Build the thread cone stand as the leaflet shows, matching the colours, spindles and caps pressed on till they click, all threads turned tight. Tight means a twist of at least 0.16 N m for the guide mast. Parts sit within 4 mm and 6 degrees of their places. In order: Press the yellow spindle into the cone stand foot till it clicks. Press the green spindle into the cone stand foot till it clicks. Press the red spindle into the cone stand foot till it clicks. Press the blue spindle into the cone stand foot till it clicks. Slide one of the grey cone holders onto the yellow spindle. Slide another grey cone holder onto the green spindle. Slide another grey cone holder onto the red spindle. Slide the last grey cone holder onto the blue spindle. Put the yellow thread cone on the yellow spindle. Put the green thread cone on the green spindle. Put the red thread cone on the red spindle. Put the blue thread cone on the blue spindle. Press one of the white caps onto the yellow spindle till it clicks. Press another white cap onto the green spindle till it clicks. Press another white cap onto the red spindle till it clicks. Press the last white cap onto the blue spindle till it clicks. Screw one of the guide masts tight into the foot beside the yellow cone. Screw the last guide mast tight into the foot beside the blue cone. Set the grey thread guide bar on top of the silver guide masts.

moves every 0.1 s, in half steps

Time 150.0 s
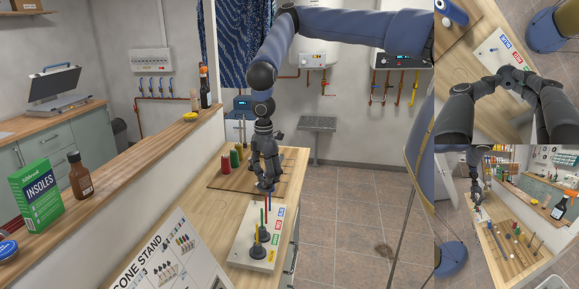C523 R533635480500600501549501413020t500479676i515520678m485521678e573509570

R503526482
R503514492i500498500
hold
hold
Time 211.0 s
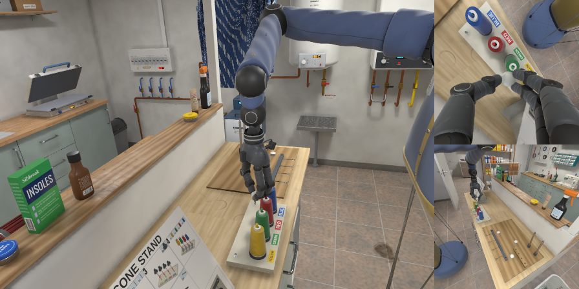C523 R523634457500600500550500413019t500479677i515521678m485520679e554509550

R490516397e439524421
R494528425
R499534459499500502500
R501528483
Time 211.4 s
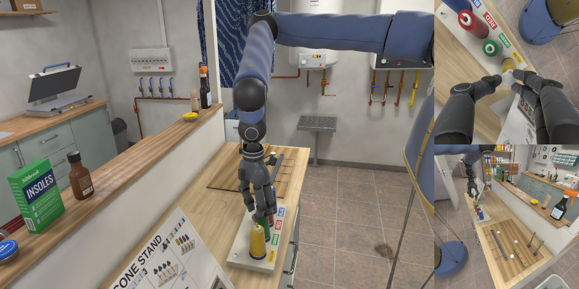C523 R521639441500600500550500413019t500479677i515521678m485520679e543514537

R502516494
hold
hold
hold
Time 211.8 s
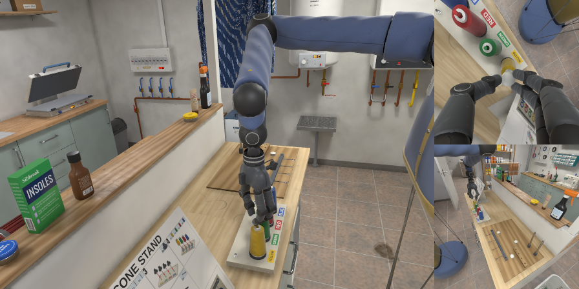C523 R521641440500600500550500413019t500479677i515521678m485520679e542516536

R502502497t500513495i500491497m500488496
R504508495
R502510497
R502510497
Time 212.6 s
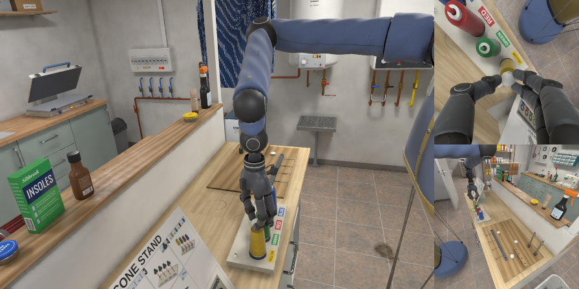C523 R521646440500600500550500413019t500479677i515521678m485520679e542520536

R500512497
R501512498
hold
hold
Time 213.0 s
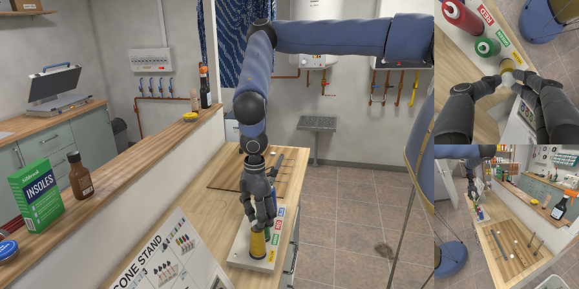C523 R521647440500600500550500413018t500479677i515520677m485520678e542521536

R502504497
R502498497
R502494497
R502490497
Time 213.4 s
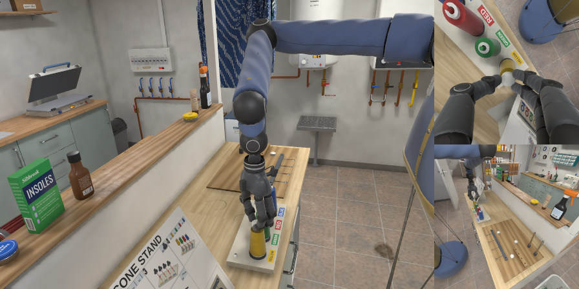C523 R521647440500600500550500413019t500479677i515520678m485520678e542521536

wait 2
Rt500510497i500493498m500491497
Rt500504499i500498499m500497499
Rt500499500i500501500m500501500
R500494497t500498500i500502500m500502500
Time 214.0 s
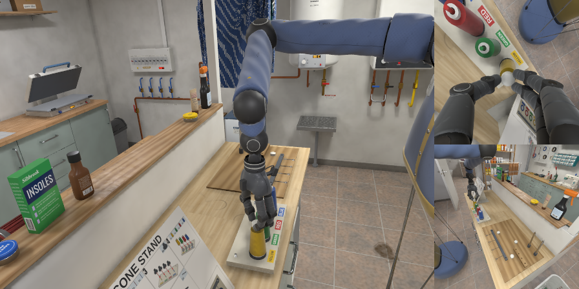C523 R521646440500600500550500413022t500477677i515522678m485521679e542520536

Rt500497500i500503500m500503500
Rt500496500i500504500m500504500
Rt500491500i500510500m500510500
Rt500492499i500508500
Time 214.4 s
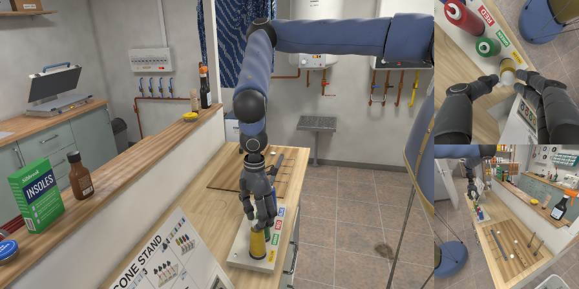C523 R521646440500600500550500413031t500472677i515526678m485526679e542520536

Ri500505500m500506499
hold
R502496497
R502486497
R502474501500502500500e507482508
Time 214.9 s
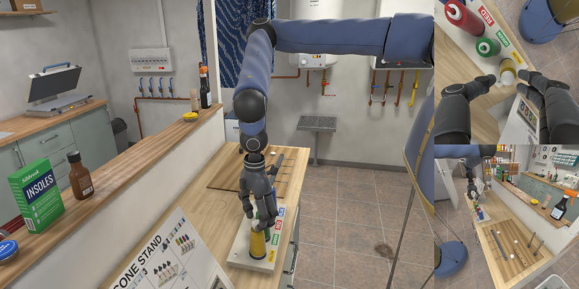C523 R521645440500600500550500413042t500467676i515531678m485532678e542519536

R503460512500504500500e515468519
R507452528500506500500
R512454554500512500500
R516464582501518498500e553452563
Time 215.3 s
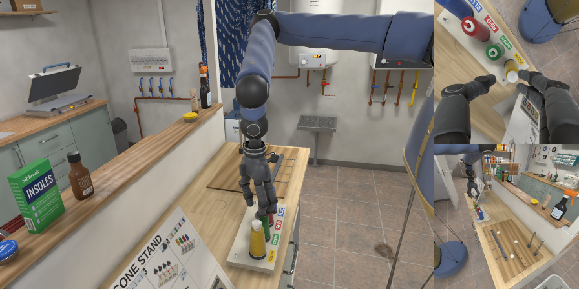C523 R522637444499600500547500412042t500467676i515531678m485532678e547513543

R520480606501524498500e568446576
R520490619500526500500e582466587
R523504625500528500500e592498597
R522508627501528498500e594510594
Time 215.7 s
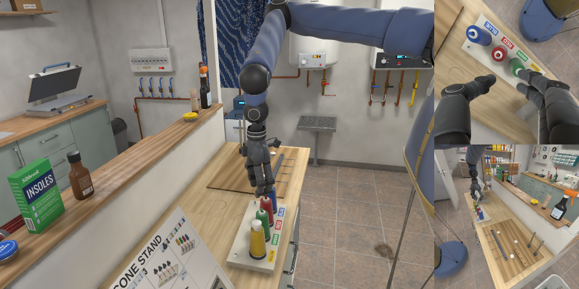C523 R526634467499600500531500405042t500467676i515531678m485532678e564505561

R523512625501528498500e598514589
R524514624501528498500e601516585
R524512624502528501500e603516576
R523512625502528501500e604516569
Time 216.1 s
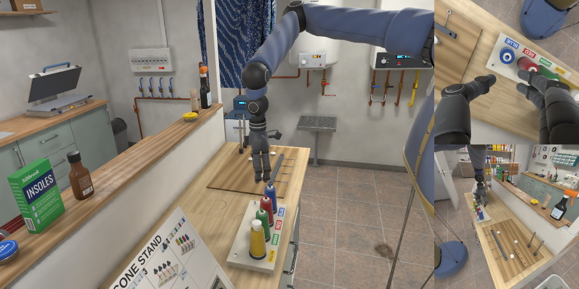C523 R531638498500600500508500400042t500467676i515531678m485532678e585508579

R523512625503528500500e603516563
R523514625503526500500e604518559
R521514624502526501500e606532553
R521512624502528501500
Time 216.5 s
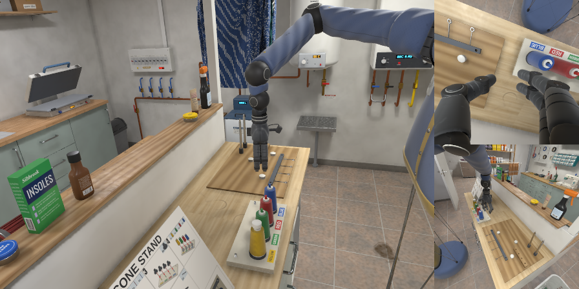C523 R535640522500600500491500400042t500467676i515531678m485532678e607511591

R524516624501528498500
R522520623503528500500
R521534614503526500500e572524524
R519548605503524500500e552526517
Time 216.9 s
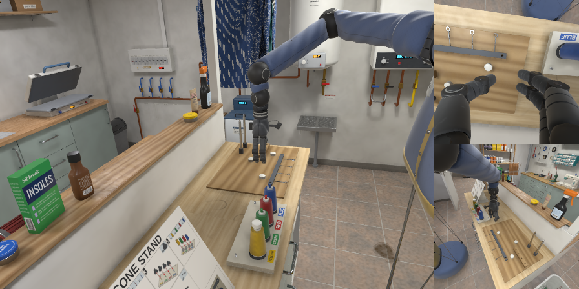C523 R539645549500600500470500405042t500467676i515531678m485532678e626517598

R514564584502518501500e533534510
R513578562502514501500e518538506
R509580537502508501500e503540502
R505572516502504501500e488532499
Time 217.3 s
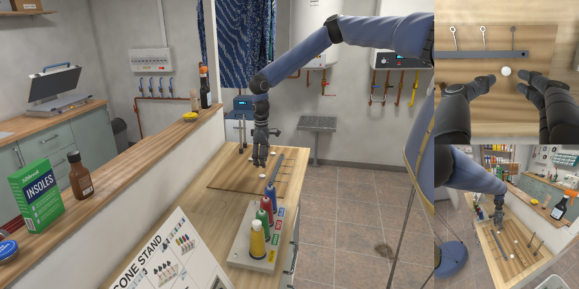C523 R542662566501600499458500409042t500467676i515531678m485532678e630524600

R503554502e488526499
R500534497
R501514496
hold
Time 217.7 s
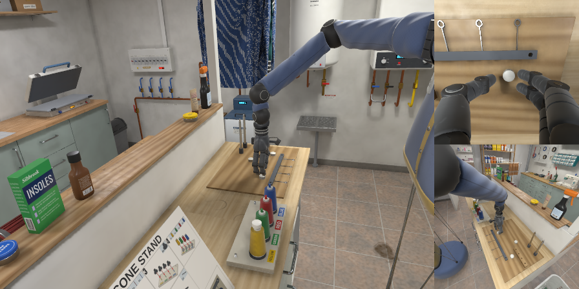C523 R542671567500600500458500409042t500467676i515531678m485532678e628528599

hold
hold
R501508496t500504500i500496500m500496500
R500520497i500495500m500495500
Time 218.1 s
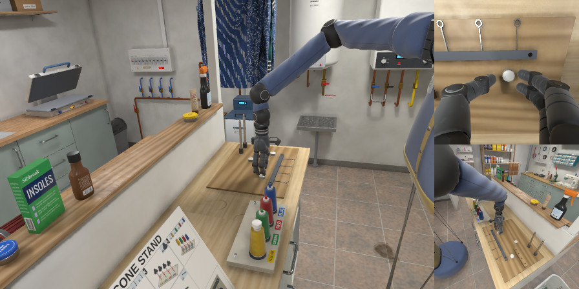C523 R542671567500600500458500409041t500468676i515531678m485531678e628528599

R500526497t500505500i500495500
R500522497t500504500i500495500m500495500
R502516497t500504500i500495500m500495500
R502510497t500504500i500495500
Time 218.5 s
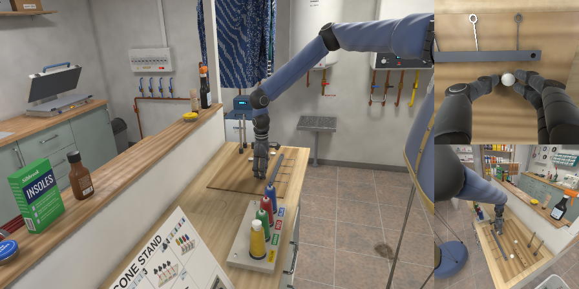C523 R542677567500600500458500409029t500473676i515524678m485525678e626531599

Rt500504500i500495500m500495500
Rt500504500i500495500m500495500
Rt500504500i500495500
Rt500501500i500499500m500499500
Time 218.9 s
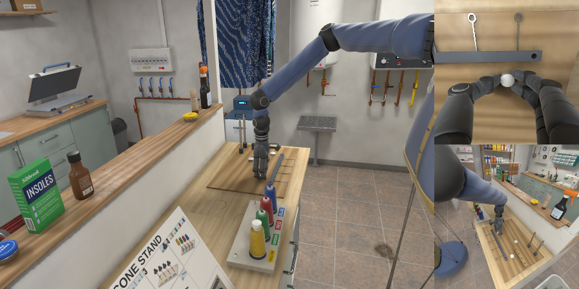C523 R542678567500600500458500409021t500477677i515519679m485521678e626531599

Rt500504499i500497499m500497499
Rt500509496i500494497m500493497
Rt500512495i500491496m500491496
Ri500492497m500491497
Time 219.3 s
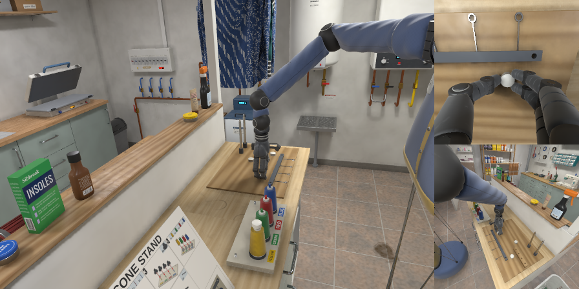C523 R542678567500600500458500409019t500478676i515518678m485520677e626531599

R501494498t500511496i500492497
R501490498
R500480497
R499466494
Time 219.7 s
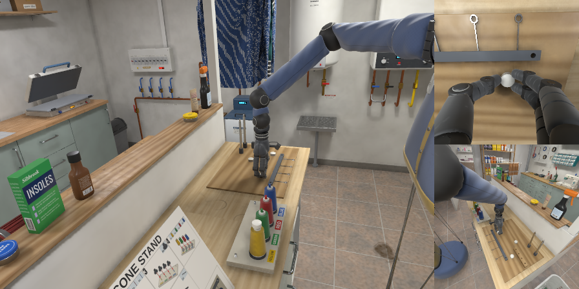C523 R542675567500600500458500409019t500478676i515518678m485521678e627531599

R499442484502498501500e508476503
R497422470500494500500
R494412445500486500500
R491414420501480498500e473464492
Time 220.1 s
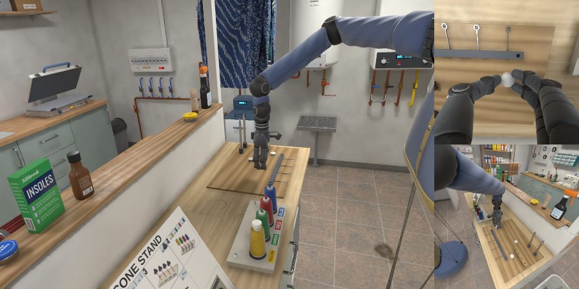C523 R541662561499600500462500407019t500478676i515518678m485521678e628524599

R485424398501476498500e451462485
R481436383500472497500e441470482
R484450375500468497500e428476476
R484454372498468499500e420476469
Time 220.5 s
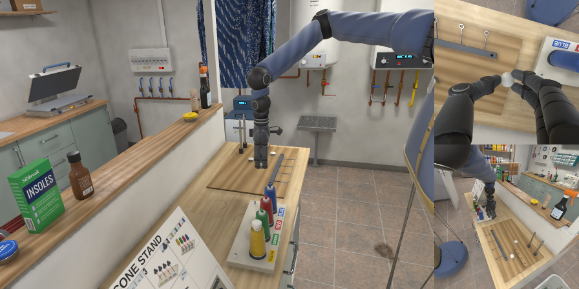C523 R538648539499600501481501402019t500478676i515518678m485521678e616517595

R484460369498468499500e415480466
R485464368498468499500e412484461
R482464368498466499500e406482451
R484464369498466499500e406480446
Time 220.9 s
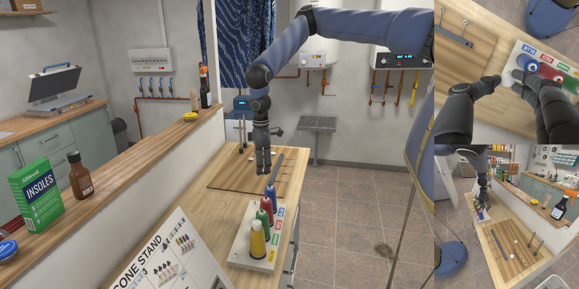C523 R534641512499600501505501400019t500478676i515518678m485521678e596512586

R484464369498468499500e406482441
R484464369498468499500e407480437
R484468369498468499500e408480430
R484472369500468500500
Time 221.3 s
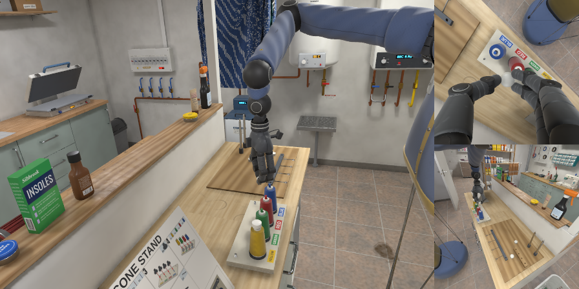C523 R530633481500600501531501405019t500478676i515518678m485521678e575507571

R486488379500470500500
R488504393497474500500
R492524421497480500500e448520450
R496538446499486502500
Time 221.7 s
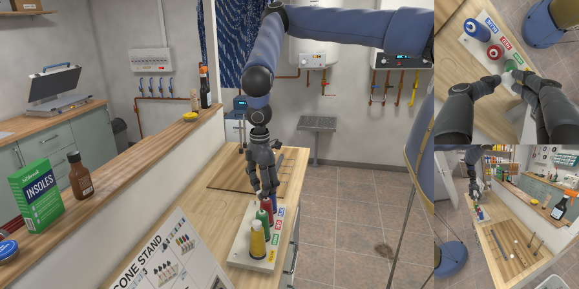C523 R528636462500600500547500412019t500478676i515518678m485521678e558508556

R497540470500492500500
R500532487
R502516494
R502504497499500502500
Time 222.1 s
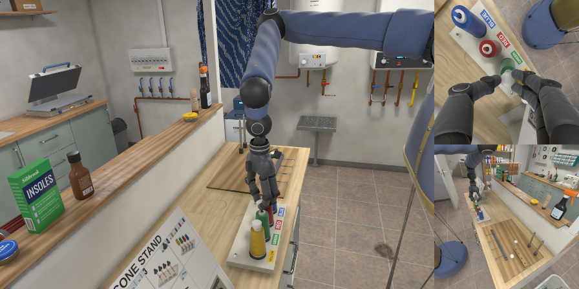C523 R527642459500600500549500413019t500478676i515518678m485521678e554513552

hold
hold
R504500495
R504504495
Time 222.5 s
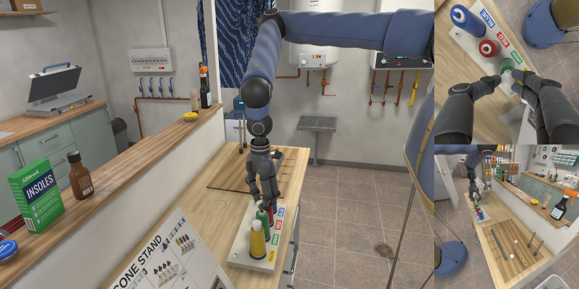C523 R527642459500600500550500413019t500478676i515518678m485521678e554513552

R504508495t500512496i500491497m500490497
R502510497
R502512497
R502512497
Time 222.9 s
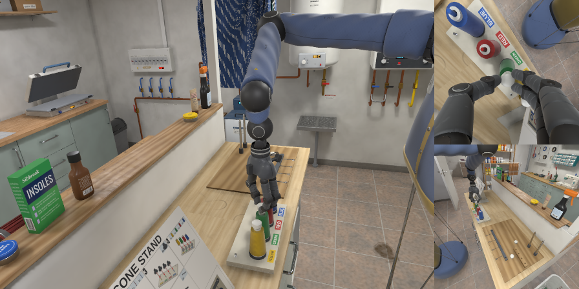C523 R528644459500600500549500413019t500478676i515518678m485520678e554515552

R501512496
R501514496
R501514498
R501512498
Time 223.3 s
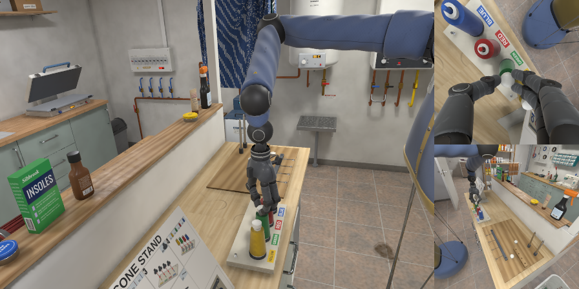C523 R528647459500600500550500413019t500478676i515518677m485520678e553517552

hold
hold
R501504498
R502498497
R502494497
